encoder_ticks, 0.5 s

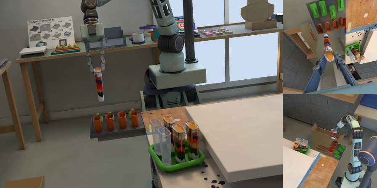R joints 49 13 -15 98 34 59 -76, 382 -402 289, 49 -2 -87, 4 100 0, 30. Torso joints 247. Base. Camera 1758 -414 632, -94 13 -33, 17 98 -10
2605,2194,1879,3164,2438,2716,1178,30,247,0,0,2048

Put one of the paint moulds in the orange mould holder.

2661,2248,1872,3203,2495,2670,1063,27,247,0,0,2048
